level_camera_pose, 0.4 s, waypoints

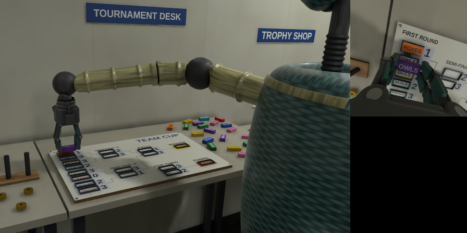R -374 489 1171, 0 100 0, 87 0 50, 55. Base. Camera 545, 2 29 96, 100 -5 0
R406622543500600500587500550055 B500500500

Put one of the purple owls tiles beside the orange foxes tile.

R406623543500600500587501550044 B500500501
